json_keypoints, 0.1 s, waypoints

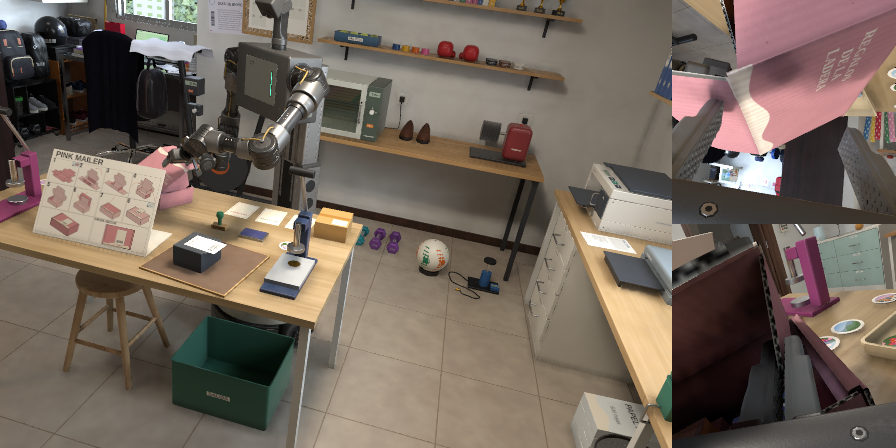R 473 -218 123, 99 -11 5, -11 -99 -7, 4. L 478 -51 179, -2 -80 -61, 100 -7 5, 85. Base. Camera 1415 1768 914, -66 -63 -42, -73 68 13
{"right": {"points": [353.4, -204.6, 117.1, 473.8, -206.5, 123.5, 471.2, -230.1, 121.9]}, "left": {"points": [481.2, 44.1, 251.9, 530.8, -55.0, 182.0, 426.0, -47.7, 176.5]}, "base": [0.0, 0.0, 0.000]}

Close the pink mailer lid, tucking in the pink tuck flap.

{"right": {"points": [354.4, -204.3, 116.9, 474.8, -204.7, 124.4, 472.4, -228.6, 122.7]}, "left": {"points": [477.7, 43.5, 237.3, 535.2, -53.6, 173.0, 438.0, -48.4, 154.6]}, "base": [0.1, 0.0, 0.000]}
